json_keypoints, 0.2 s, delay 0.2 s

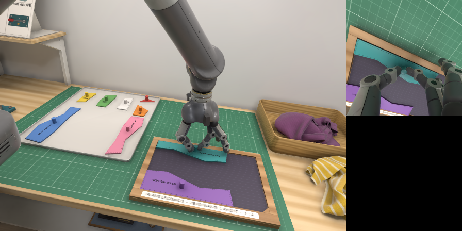R 345 -517 45, 2 -5 -100, 31 -95 5, 8, tips 0 -18 175, 30 95 176, 0 13 177, -30 96 176. Camera -227 -450 485, 86 3 -50, 8 -99 8
{"arm": {"points": [342.7, -511.0, 165.3, 340.6, -503.6, 44.7, 349.2, -530.3, 46.2], "thumb": [0.0, -18.4, 174.8], "index": [30.3, 94.8, 176.1], "middle": [0.0, 13.0, 177.2], "ring": [-30.3, 95.7, 176.2]}}

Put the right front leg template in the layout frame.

{"arm": {"points": [344.9, -508.5, 162.5, 344.1, -505.2, 42.1, 350.2, -524.2, 43.2], "thumb": [0.0, -19.3, 174.8], "index": [30.3, 94.6, 176.2], "middle": [0.0, 12.1, 177.2], "ring": [-30.3, 94.7, 176.2]}}
